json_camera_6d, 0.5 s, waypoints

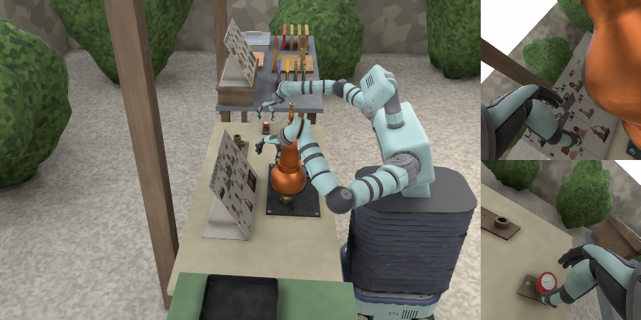R 141 -232 2332, -5 92 40, -94 -18 30, 59, tips 13 4 105, 18 75 105, 4 75 105. L 108 -20 1635, -14 77 62, 85 41 -32, 61, tips 12 -3 104, 18 -76 105, 3 -76 105. Base. Camera 1922, -2 -82 -57
{"right": {"position": [0.141, -0.232, 2.332], "rotation": [-0.344, 0.360, -0.867, -0.937, -0.182, 0.297], "gripper": 0.059, "thumb": [0.013, 0.004, 0.105], "index": [0.018, 0.075, 0.105], "middle": [0.004, 0.075, 0.105]}, "left": {"position": [0.108, -0.020, 1.635], "rotation": [0.505, -0.488, 0.711, 0.852, 0.412, -0.322], "gripper": 0.061, "thumb": [0.012, -0.003, 0.104], "index": [0.018, -0.076, 0.105], "middle": [0.003, -0.076, 0.105]}, "base": [0.000, 0.000, 0.000]}

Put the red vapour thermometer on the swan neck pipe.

{"right": {"position": [0.140, -0.220, 2.334], "rotation": [-0.352, 0.359, -0.865, -0.935, -0.186, 0.303], "gripper": 0.048, "thumb": [0.013, 0.009, 0.105], "index": [0.018, 0.069, 0.105], "middle": [0.004, 0.070, 0.105]}, "left": {"position": [0.108, -0.020, 1.635], "rotation": [0.505, -0.489, 0.711, 0.852, 0.412, -0.322], "gripper": 0.062, "thumb": [0.012, -0.002, 0.104], "index": [0.018, -0.076, 0.106], "middle": [0.003, -0.076, 0.105]}, "base": [0.000, 0.000, 0.000]}
